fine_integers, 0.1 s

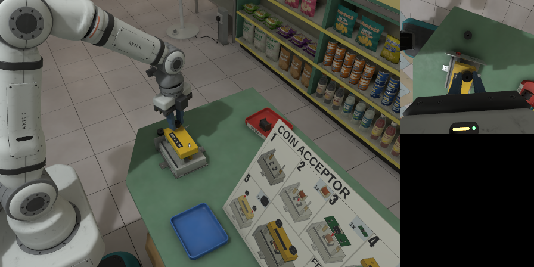R 488 85 111, 1 0 -100, 94 34 1, 24. Base. Camera 195 -640 807, 33 64 -69, 87 -49 -4
48760,8547,11132,17936,25685,70,2400,0,0,0

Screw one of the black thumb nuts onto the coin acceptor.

48770,8550,10905,11540,29171,43,1707,12,0,1
